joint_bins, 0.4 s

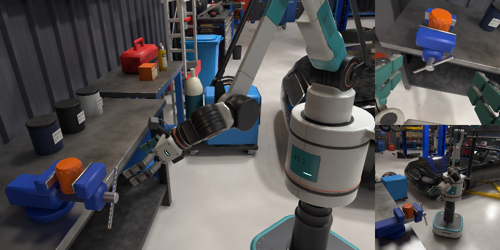R joints -4 41 146 -47 57 63, 769 -110 181, 58 -58 -57, -71 -71 1, 120. Torso joints 124. Camera 1016 562 633, -48 -76 -43, -83 55 -5

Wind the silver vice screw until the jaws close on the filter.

done
